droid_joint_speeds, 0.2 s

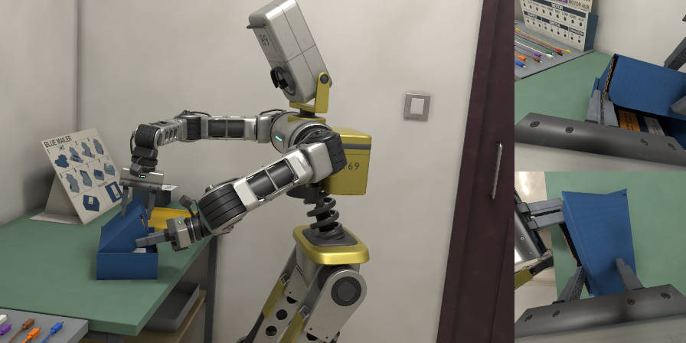R joints 86 15 -88 85 80 -89 -20, 485 -16 945, 12 0 -99, 99 0 12, 56. L joints 69 28 -115 118 -16 -96 114, 469 86 898, 96 3 -26, 4 -100 2, 2. Torso joints 412. Base. Camera 457 1539 1376, -18 -96 -19, -98 17 7

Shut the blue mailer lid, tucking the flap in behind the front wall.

[0.00, -0.01, 0.00, -0.02, 0.01, -0.01, -0.02, 0.49, 0.00, 0.00, 0.00, 0.00, 0.00, 0.00, 0.00, 1.00, 0.000, 0.000, 0.000, 0.00]
